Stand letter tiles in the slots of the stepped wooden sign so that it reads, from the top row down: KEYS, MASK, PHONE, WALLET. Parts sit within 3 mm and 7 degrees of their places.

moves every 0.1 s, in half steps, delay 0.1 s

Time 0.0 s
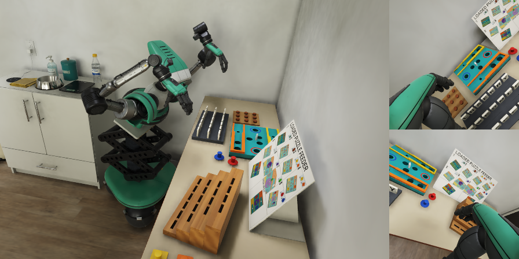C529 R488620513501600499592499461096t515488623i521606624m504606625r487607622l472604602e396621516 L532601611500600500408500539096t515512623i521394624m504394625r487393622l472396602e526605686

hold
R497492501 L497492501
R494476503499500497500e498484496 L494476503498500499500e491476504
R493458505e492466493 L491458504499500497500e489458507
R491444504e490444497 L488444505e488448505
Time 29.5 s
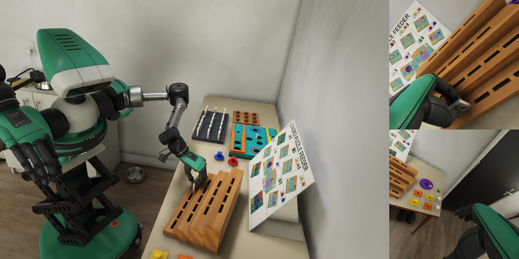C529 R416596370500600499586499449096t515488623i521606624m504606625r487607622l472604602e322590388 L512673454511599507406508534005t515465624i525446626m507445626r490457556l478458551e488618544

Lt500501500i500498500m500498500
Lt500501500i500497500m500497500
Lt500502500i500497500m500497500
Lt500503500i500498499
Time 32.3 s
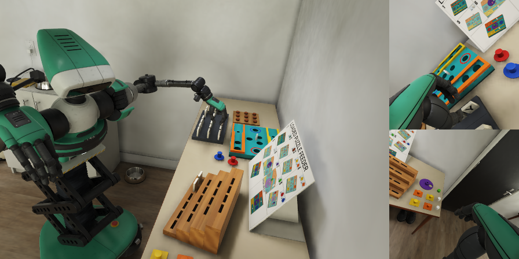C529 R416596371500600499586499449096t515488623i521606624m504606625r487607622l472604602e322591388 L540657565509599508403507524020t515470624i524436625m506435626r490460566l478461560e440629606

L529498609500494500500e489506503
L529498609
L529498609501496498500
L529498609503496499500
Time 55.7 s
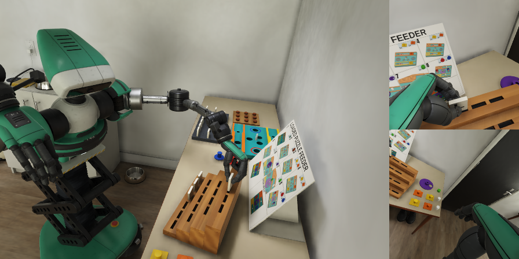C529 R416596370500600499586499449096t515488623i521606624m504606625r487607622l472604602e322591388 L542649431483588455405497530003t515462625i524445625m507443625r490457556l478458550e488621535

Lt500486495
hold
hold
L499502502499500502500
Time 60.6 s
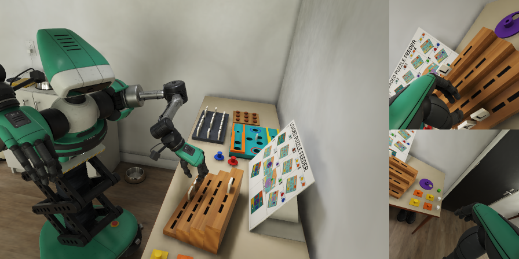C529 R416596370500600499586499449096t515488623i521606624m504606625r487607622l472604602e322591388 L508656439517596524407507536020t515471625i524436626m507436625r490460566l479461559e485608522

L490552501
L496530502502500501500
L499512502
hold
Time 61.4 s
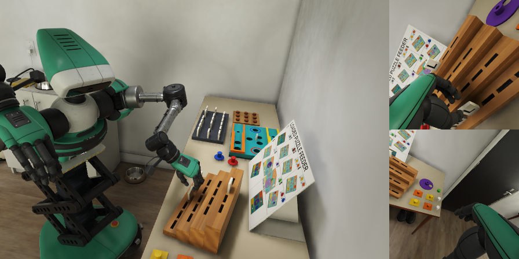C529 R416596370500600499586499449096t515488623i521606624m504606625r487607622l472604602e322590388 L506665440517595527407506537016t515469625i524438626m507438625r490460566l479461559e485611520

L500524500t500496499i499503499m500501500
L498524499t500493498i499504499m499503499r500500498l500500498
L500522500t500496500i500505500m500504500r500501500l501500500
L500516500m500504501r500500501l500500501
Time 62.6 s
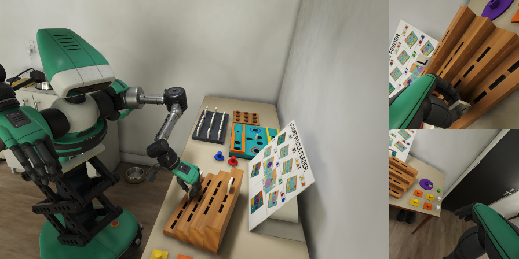C529 R416596370500600499586499449096t515488623i521606624m504606625r487607622l472604602e322590388 L507672440517595527407506537004t515463624i523444625m507444626r490460564l479461558e485614520

Li499505498m499510495r500500497
Lr500500497l501500497
L500494500r500500497
L500488500r500500497l500500498
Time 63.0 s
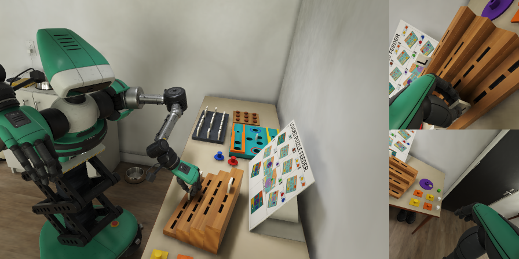C529 R416596370500600499586499449096t515488623i521606624m504606625r487607622l472604602e322590388 L507672439517595527407506537004t515463624i523444624m506445625r490460561l480461555e485614520

L500484500r500500497l500500498
L499482502
L501486505494500503500r500499498l500499498e503492515
L502490508485500505500e505494531
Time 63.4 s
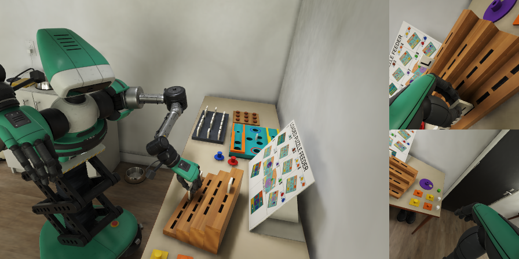C529 R416596370500600499586499449096t515488623i521606624m504606625r487607622l472604602e322591388 L507669440516596525407506537003t515463624i523444624m506446625r491460558l479460553e486613521

L503492511483500506500
L501490510483500506500m499508496r499499499l500499499
L501494510483500506500
L502494508484500504500
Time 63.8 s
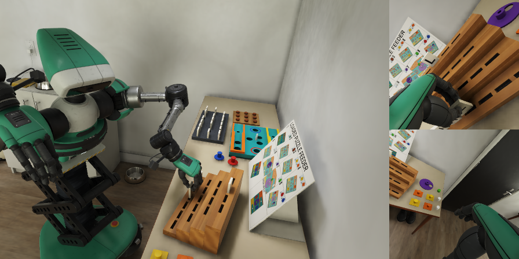C529 R416596371500600499586499449096t515488623i521606624m504606625r487607622l472604602e322590388 L507667441512599512407507536003t515463624i523444624m506446625r490459557l478459551e487614529

L501496505489500503500r500498499l500499499
hold
hold
hold
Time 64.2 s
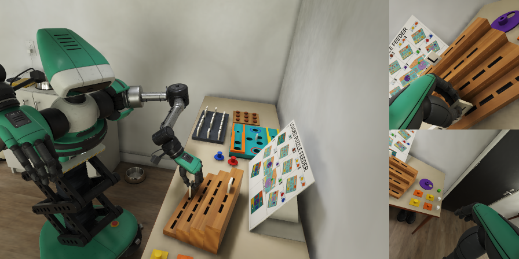C529 R416596370500600499586499449096t515488623i521606624m504606625r487607622l472604602e322590388 L507667442511599507407507535003t515463624i523444624m506446625r490457556l478458551e487614532

L500502500501506503500
L500506500503514506500
L503506499503516506500
L501506498503514506500
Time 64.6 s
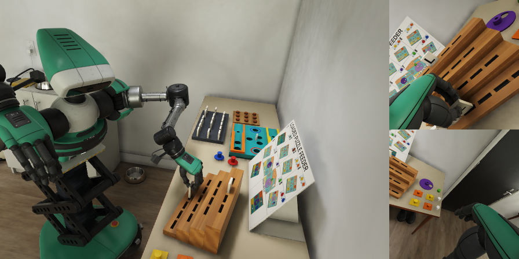C529 R416596370500600499586499449096t515488623i521606624m504606625r487607622l472604602e322590388 L507668442508599508410504543003t515463624i523444624m506446625r490457556l478458551e487615534

hold
hold
Lt499488496
hold
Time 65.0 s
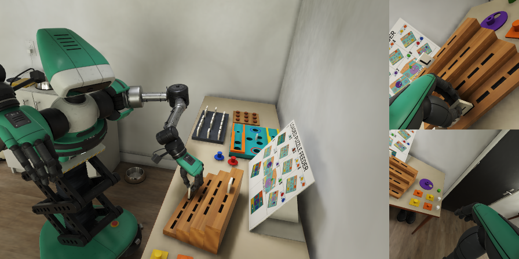C529 R416596370500600499586499449096t515488623i521606624m504606625r487607622l472604602e322590388 L507668441507599509411502545003t515464624i523444624m506446625r490457556l478458551e487615534

L502500501
hold
hold
L500502500
L500506500
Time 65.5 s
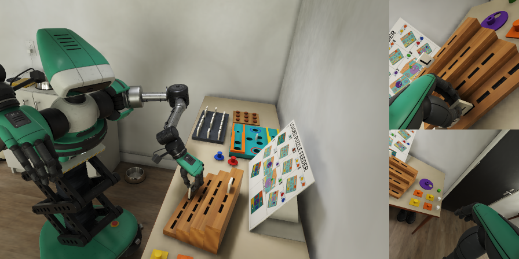C529 R416596370500600499586499449096t515488623i521606624m504606625r487607622l472604602e322590388 L507668442507599509411502545003t515463624i523444624m506446625r490457556l478458551e487615534

L500508500
L500508500
L499510502
L499514502
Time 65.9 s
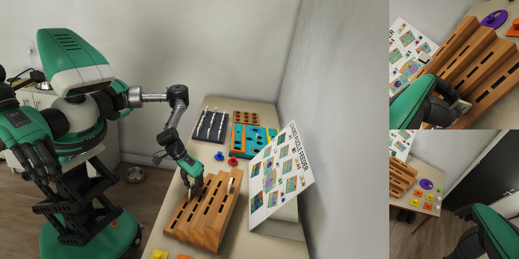C529 R416596370500600499586499449096t515488623i521606624m504606625r487607622l472604602e322590388 L508670441507599509411502545003t515463624i523444624m506446625r490457556l478458551e488616534

L499520502
L500514500
hold
hold
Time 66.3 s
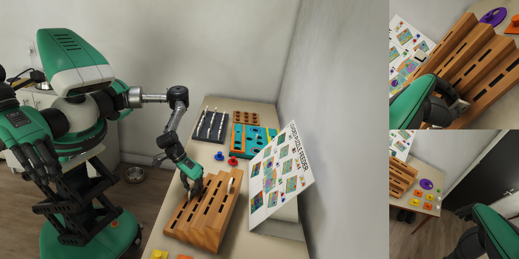C529 R416596370500600499586499449096t515488623i521606624m504606625r487607622l472604602e322590388 L507673441507599509411502545003t515463624i523444624m506446625r490457556l478458551e488617534

Lt499494498i500502499m500504498
L499502502t500501500i500501500m500501500
Li500499500m500499500
Lt500501500i500498500m500498500
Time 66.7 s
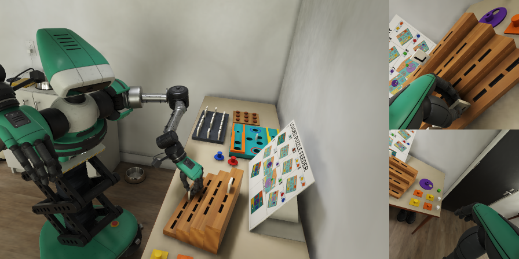C529 R416596370500600499586499449096t515488623i521606624m504606625r487607622l472604602e322590388 L507673442507599509411502545005t515465624i523444624m506446625r490457556l478458551e488617534

Lt500501500i500497500m500497500
hold
L500496500t500501500i500499500
L500480500i500501500m500498500e498484499
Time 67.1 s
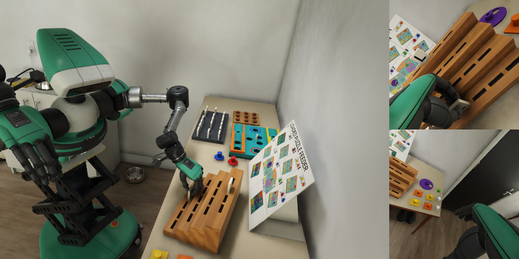C529 R416596370500600499586499449096t515488623i521606624m504606625r487607622l472604602e322590388 L507673442507599509411502545009t515466624i523441624m506443625r490457556l478458551e488617534

L503458499t500502500i500499500m500496500r500500501l500500501
L512430495501498498500t500504500i500496501m500493500r500502504l500502504
L524408491i500495501r500501503l500501503
L542402483499496497500r500502506l500501504
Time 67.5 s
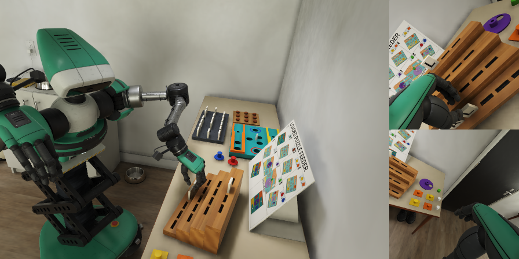C529 R416596370500600499586499449096t515488623i521606624m504606625r487607622l472604602e322590388 L510659441507599509411502545018t515470624i523438625m506437625r490459559l478460554e487612533

L554406478498494496500i501498500l500500503e491464476
L563412474496492495500r500500504l500500503e489464463
L572420472496490495500r500500502e486470460
L580430470498492496500r500500502l501500502
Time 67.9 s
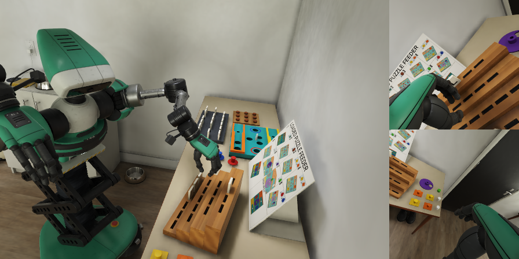C529 R416596370500600499586499449096t515488623i521606624m504606625r487607622l472604602e322591388 L523641435509599508408505539020t515471624i524436625m506436625r490459564l478459557e485605526

L584446468498494496500r500501502l501501503
L575478470498494496500l501500501
L561510478r500500501l500501501
L538536487
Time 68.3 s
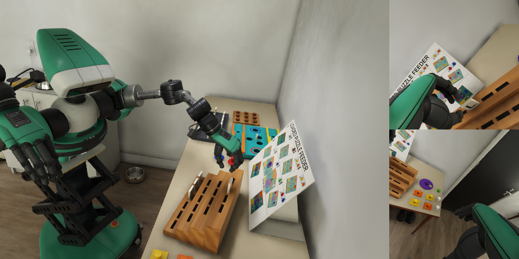C529 R416596370500600499586499449096t515488623i521606624m504606625r487607622l472604602e322590388 L538635429509599507407506536020t515471624i524436625m506436625r490460566l479460559e481605513

L516548496
L504536500
Ll501500500
hold
